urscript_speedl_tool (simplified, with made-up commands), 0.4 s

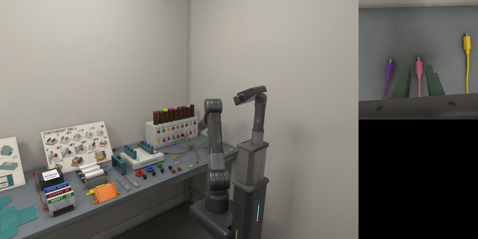R 310 672 1710, 34 89 30, 67 0 -74, 24. Base. Camera 732, 0 27 96, 100 1 0

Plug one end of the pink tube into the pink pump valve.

speedl(in_tool([-0.028, -0.001, 0.080, -0.06, 0.00, 0.15]), a=5)
rq_move(199)
set_base([0.000, 0.000, 0.000])
